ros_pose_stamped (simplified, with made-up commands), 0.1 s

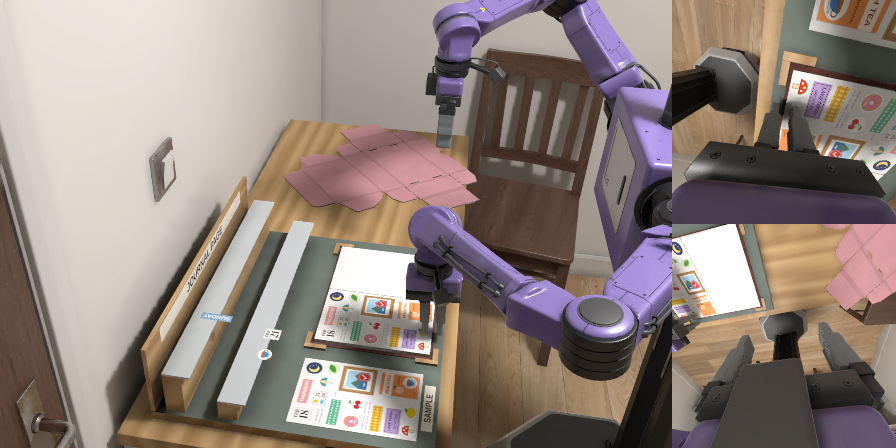R 459 -80 285, 0 0 -100, 0 -100 0, 94. L 440 246 49, -7 1 -100, 100 0 -7, 16. Base. Camera 455 1256 919, 14 -82 -55, -98 -18 2
right_pose: {position: {x: 0.4587, y: -0.0800, z: 0.2851}, orientation: {x: -1.000, y: 0.001, z: 0.000, w: 0.000}}
right_gripper: {position: 0.0940}
left_pose: {position: {x: 0.4404, y: 0.2455, z: 0.0494}, orientation: {x: -0.707, y: -0.707, z: 0.022, w: 0.029}}
left_gripper: {position: 0.0161}
base: {forward: 0.0000, left: 0.0000, turn_left: 0.000}

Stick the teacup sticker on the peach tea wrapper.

right_pose: {position: {x: 0.4588, y: -0.0799, z: 0.2850}, orientation: {x: -1.000, y: 0.001, z: 0.000, w: 0.000}}
left_pose: {position: {x: 0.4455, y: 0.2496, z: 0.0543}, orientation: {x: -0.707, y: -0.707, z: 0.013, w: 0.019}}
